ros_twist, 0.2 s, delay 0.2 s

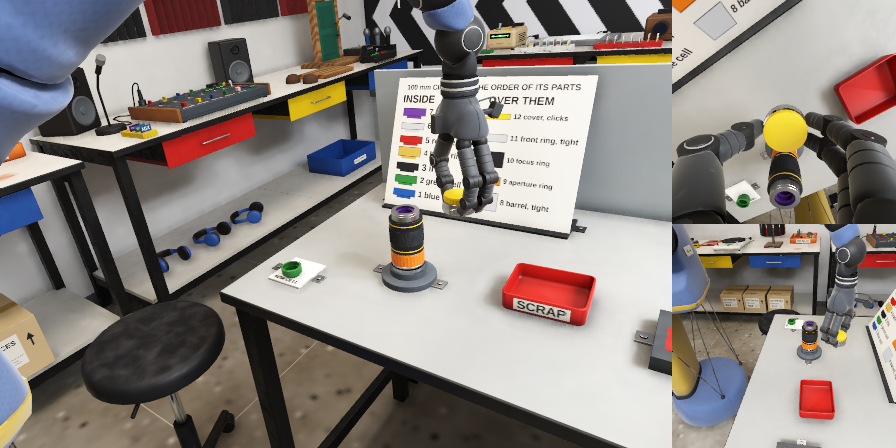R 705 -581 130, -1 1 -100, -78 -63 0, 50, tips 0 -37 176, 15 36 178, -15 35 178. Camera -86 -674 468, 83 35 -43, 34 -93 -12

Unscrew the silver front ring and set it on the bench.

twist: {linear: {x: 0.020, y: -0.010, z: -0.172}, angular: {x: 0.00, y: -0.01, z: -1.29}}
gripper: {position: 0.035}
thumb: {thumb_x: 0.000, thumb_y: 0.000, thumb_z: 0.000}
index: {index_x: 0.000, index_y: 0.000, index_z: 0.000}
middle: {middle_x: 0.000, middle_y: 0.000, middle_z: 0.000}
